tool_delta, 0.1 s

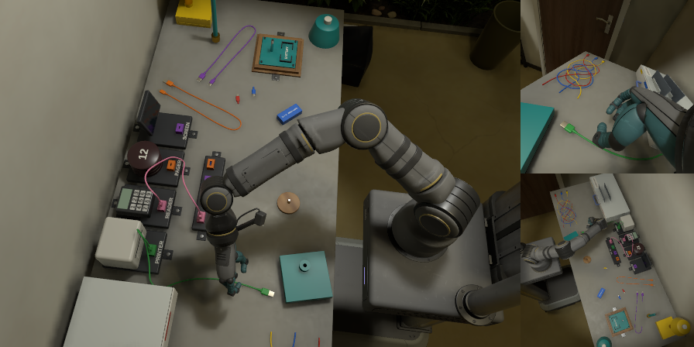R -2 960 215, 39 91 -12, -29 0 -96, 11, tips 15 23 91, 15 56 92, 5 36 62. Base. Camera 1047, 4 90 44, 100 -4 0

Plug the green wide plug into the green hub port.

R503495539498533504499t500500499i499500500m500500500 B500500500
